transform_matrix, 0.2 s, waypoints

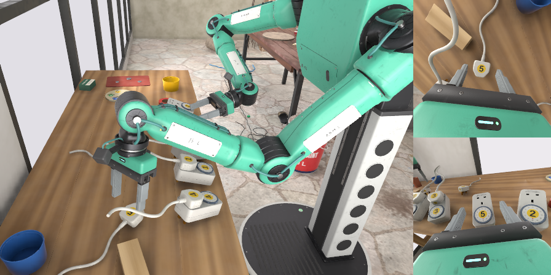R 473 -156 77, 95 23 -22, 24 -97 1, 82. L 697 286 86, 13 13 -98, 72 -70 0, 67. Base. Camera 633 829 572, -17 -84 -52, -98 17 5
right matrix: 0.212 0.236 0.948 0.473 0.060 -0.972 0.228 -0.156 0.975 0.008 -0.220 0.077; gripper: 0.082
left matrix: 0.687 0.716 0.126 0.697 0.704 -0.698 0.130 0.286 0.181 0.000 -0.984 0.086; gripper: 0.067
base: 0.000 0.000 0.000

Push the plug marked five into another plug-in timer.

right matrix: 0.211 0.236 0.949 0.473 0.059 -0.972 0.228 -0.156 0.976 0.007 -0.219 0.077
left matrix: 0.686 0.715 0.134 0.696 0.702 -0.699 0.135 0.286 0.190 0.002 -0.982 0.082
